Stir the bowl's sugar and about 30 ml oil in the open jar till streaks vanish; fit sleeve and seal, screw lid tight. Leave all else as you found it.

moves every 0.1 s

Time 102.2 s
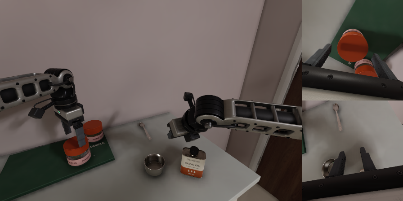C522 R525578356478576560594500535036e605538299 L435579351500600500422500563098e421525281

L500517500500500501500
L500518500
L500513500
L500507500
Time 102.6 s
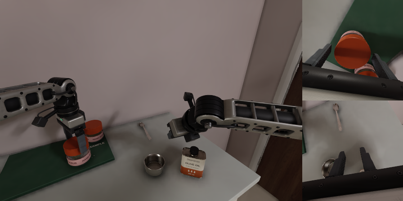C522 R525578356478576560594500535036e605538299 L435586351500600500422500563098e420528281

hold
hold
L500500500500500500460
L500500500500500500460
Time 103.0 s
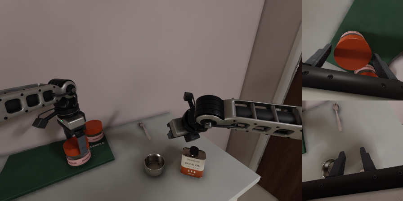C522 R525578356478576560594500535036e605538299 L435587351500600500422500563096e420528281

L500500500500500500460
L500500500500500500490
L500500500500500500490
L500500500500500500490
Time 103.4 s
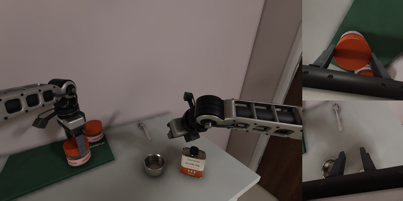C522 R525578356478576560594500535036e605538299 L435587351500600500422500563079e420528281

hold
hold
hold
hold
